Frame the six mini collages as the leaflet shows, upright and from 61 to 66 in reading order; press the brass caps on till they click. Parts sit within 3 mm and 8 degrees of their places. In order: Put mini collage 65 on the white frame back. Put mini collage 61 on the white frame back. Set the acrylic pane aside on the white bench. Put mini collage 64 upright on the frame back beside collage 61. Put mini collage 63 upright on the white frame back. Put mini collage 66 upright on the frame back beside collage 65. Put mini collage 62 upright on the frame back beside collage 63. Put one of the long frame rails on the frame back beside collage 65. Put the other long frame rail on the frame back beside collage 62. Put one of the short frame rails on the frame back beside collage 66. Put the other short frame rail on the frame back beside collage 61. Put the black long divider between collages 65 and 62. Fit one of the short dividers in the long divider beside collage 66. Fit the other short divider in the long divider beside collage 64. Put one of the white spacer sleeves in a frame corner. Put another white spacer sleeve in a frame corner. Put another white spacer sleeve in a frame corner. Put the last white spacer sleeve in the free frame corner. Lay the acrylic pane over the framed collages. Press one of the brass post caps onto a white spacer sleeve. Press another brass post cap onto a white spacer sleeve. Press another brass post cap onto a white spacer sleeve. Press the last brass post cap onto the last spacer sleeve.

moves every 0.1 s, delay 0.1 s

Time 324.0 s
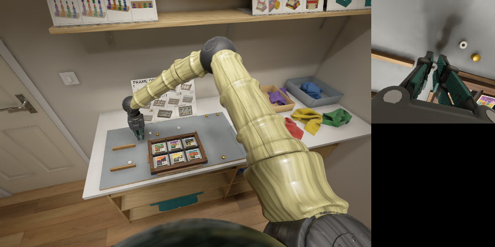C544 R436670410500600501597500524011e531543383 E476544

R527490487
R526500488
R517507492
R507508496
R501506498
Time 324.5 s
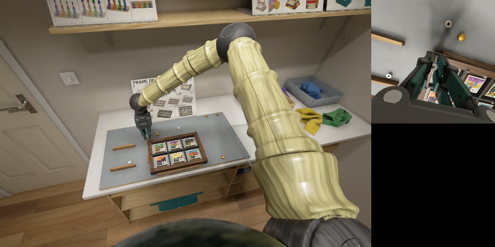C544 R447669406500600501597500524011e540539383 E476544

hold
R500500500
hold
hold
R500503500
